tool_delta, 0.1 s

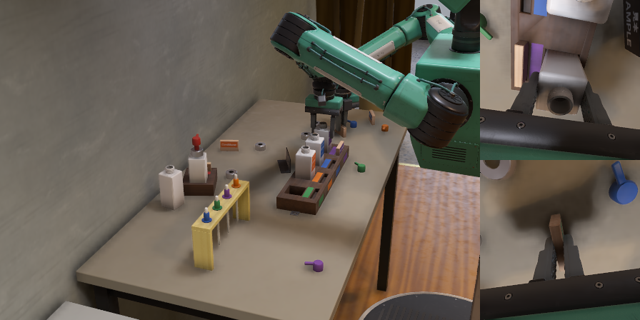R 335 837 2038, 0 100 0, 94 0 35, 10. L 245 772 1832, 0 100 1, -93 0 38, 49. Base. Camera 867, -1 43 91, 100 3 0

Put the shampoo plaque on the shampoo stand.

R501500502500500500490 L501500500500502500490
